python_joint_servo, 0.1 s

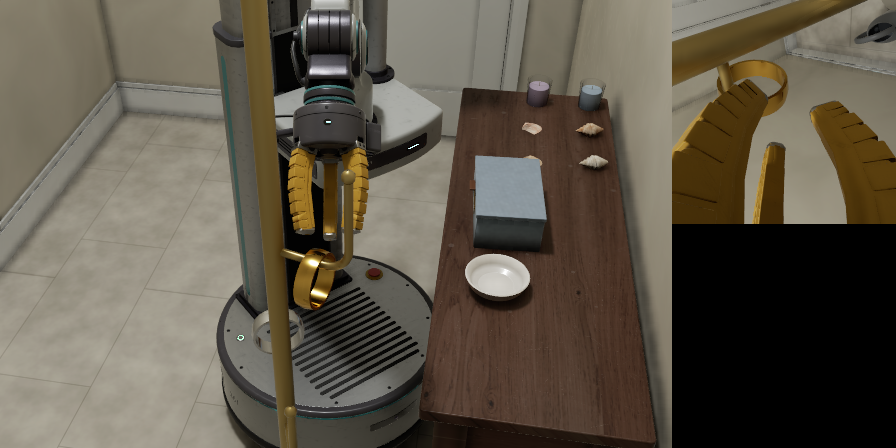R joints 35 34 66 31 -89, 603 -385 364, 61 -43 -66, -53 40 -75, 40. Torso joints 438. Camera 1238 -798 970, -65 44 -62, 56 83 -1
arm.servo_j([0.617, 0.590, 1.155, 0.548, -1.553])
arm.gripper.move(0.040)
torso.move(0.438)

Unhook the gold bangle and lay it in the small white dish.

arm.servo_j([0.615, 0.610, 1.134, 0.549, -1.551])
arm.gripper.move(0.039)
